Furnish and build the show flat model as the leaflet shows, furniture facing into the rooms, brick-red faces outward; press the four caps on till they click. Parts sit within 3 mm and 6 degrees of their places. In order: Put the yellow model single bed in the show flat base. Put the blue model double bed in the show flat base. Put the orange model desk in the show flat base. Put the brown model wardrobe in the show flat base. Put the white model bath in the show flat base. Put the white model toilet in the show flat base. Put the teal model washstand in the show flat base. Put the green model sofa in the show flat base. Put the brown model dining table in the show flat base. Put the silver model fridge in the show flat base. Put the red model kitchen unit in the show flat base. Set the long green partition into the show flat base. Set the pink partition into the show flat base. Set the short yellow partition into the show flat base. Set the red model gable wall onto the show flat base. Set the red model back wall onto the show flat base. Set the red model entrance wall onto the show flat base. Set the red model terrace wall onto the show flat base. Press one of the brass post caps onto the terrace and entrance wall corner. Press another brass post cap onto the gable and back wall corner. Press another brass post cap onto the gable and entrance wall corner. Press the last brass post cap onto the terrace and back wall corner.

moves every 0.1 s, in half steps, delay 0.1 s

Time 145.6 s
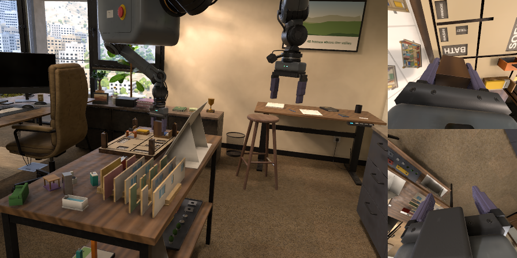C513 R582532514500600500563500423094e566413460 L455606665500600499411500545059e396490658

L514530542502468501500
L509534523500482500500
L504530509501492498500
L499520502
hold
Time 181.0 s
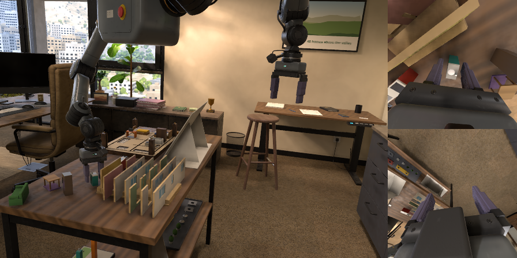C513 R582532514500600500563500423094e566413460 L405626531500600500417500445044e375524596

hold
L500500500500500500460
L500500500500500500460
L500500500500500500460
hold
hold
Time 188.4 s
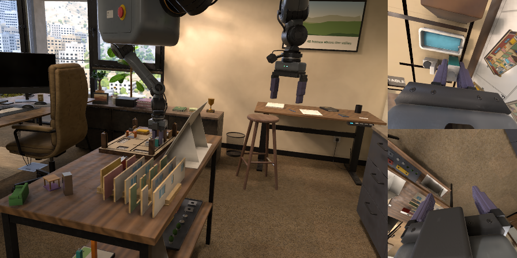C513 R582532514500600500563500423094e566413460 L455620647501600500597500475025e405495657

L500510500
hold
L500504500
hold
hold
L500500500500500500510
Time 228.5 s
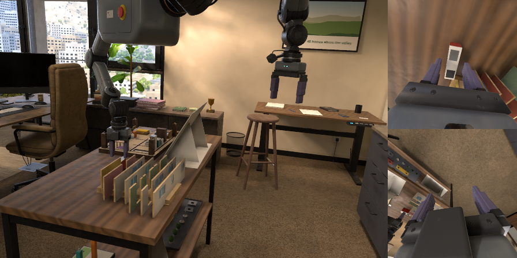C513 R582532514500600500563500423094e566413460 L422613570500600500599500486051e379510633

L500528488
L501542487500498500500
L500548493
L498544499
L500534500
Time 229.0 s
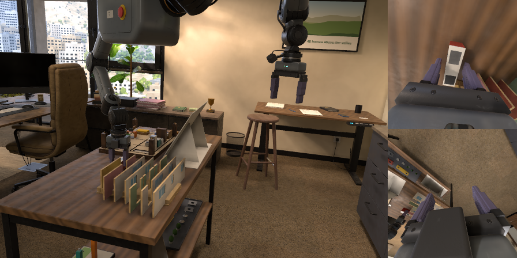C513 R582532514500600500563500423094e566413460 L421623567500600500599500487051e381514629

L500520500
hold
hold
L500498500500500500460
L500500500501500498460
L500500500500500500460
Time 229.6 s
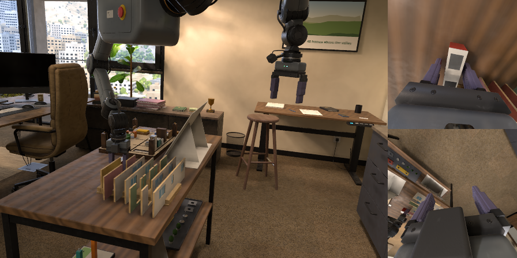C513 R582532514500600500563500423094e566413460 L421627567500600500599500487051e382516627

L502500501500500500500
L502500501500500500464
hold
L500498500
L500484500
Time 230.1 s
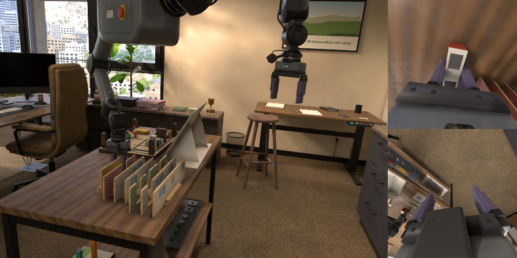C513 R582532514500600500563500423094e566413460 L422627567500600500599500487034e382516627

L499470502
L499464502
L500466500
L501478498
hold
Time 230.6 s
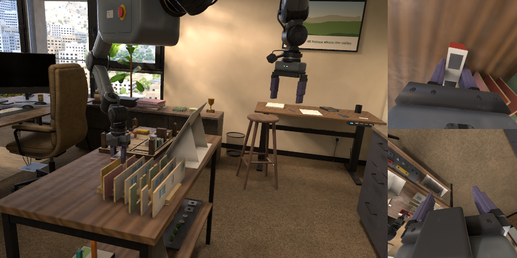C513 R582532514500600500563500423094e566413460 L422619568500600500599500487034e381513630

hold
hold
L499484502500502500500
L501466506500506500500
L504454519500516500500
L510450532500528500500
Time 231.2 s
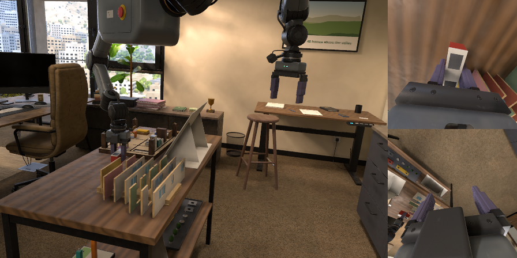C513 R582532514500600500563500423094e566413460 L422615568500600500599500485034e380512632

L515458547500540500500
L519472559500550500500
L522478566500556500500
L522476566500558500500
L519476567500558500500
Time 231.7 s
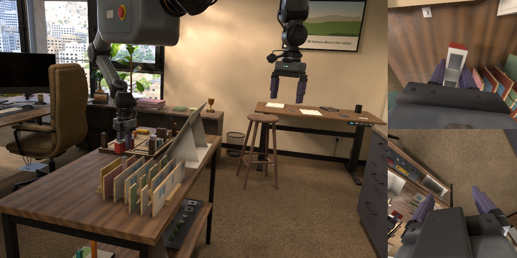C513 R582532514500600500563500423094e566413460 L426605581500600500585500447034e379501642

L521478568500558500500
L521478568500558500500
L522478566499558502500
L521478568501558503500
L521476568502558501500
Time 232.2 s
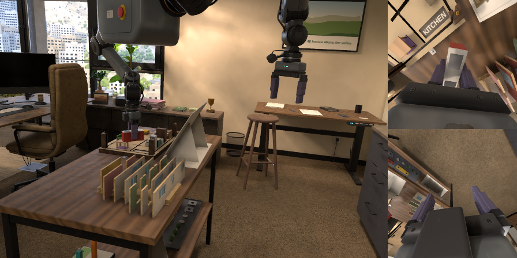C513 R582532514500600500563500423094e566413460 L432598600500600500543499410034e382491651

L522476566500558500500
L520480565500558500500
L519486559500550500500
L517494548500542500500
L512518534500530500500
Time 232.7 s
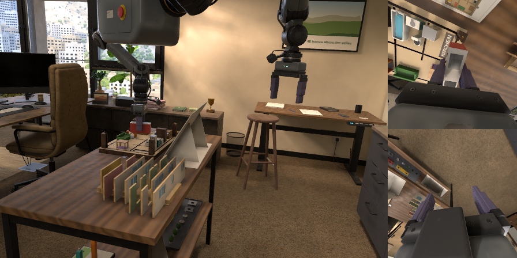C513 R582532514500600500563500423094e566413460 L437593618500600500491500400034e383483656

L506542520500518500500
L503560507
L501568503
L500568500
L500564500e521532492
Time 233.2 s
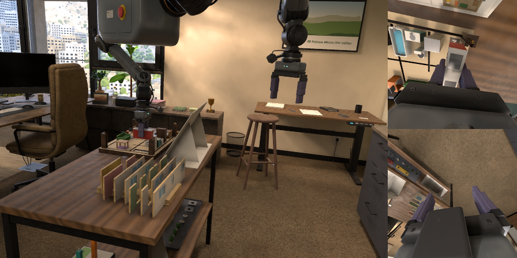C513 R582532514500600500563500423094e566413460 L439605623500600500475500403034e386489655

L500552500
L502536501
L498518499
L500506500
hold
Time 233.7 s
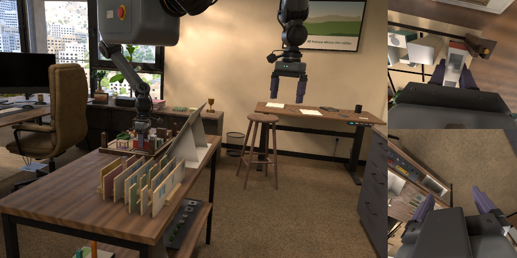C513 R582532514500600500563500423094e566413460 L439617623500600500476500403034e390495653

L500500500
hold
hold
L500506500
L499512502500502500500
L500514500
